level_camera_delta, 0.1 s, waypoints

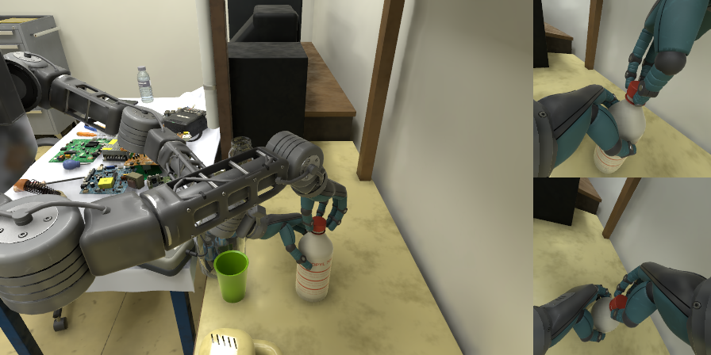R 107 459 559, -1 100 -1, 73 1 68, 22, tips 18 26 124, 27 62 125, 3 64 126, -12 58 122. L 107 545 558, 66 64 -40, -52 1 -85, 65, tips 15 -8 124, 21 -87 126, 4 -88 125, -12 -85 122. Camera 670, 0 53 85, 100 0 0

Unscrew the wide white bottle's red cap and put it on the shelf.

R502498500501427501483t501539482i493477490m502482491r500500500 L501501501500500501486t502455489i499526497m500514498r501507500
